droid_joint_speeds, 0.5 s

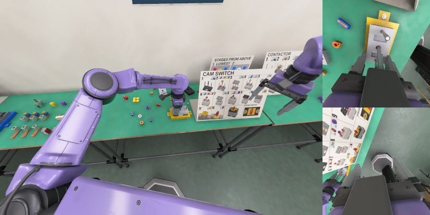R joints 149 60 44 97 77 118 -153, 480 -360 258, 0 0 -100, -64 -76 0, 94. L joints 109 3 56 69 -35 -81 2, 558 -5 52, 0 0 -100, -97 -26 0, 56. Torso joints 725. Base. Camera 126 12 585, 63 10 -77, 16 -99 0

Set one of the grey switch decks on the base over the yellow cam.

[0.00, 0.00, 0.00, 0.00, 0.00, 0.00, 0.00, 0.00, 0.00, 0.00, 0.00, -0.01, 0.00, 0.00, 0.00, 0.25, 0.000, 0.000, 0.000, 0.000]
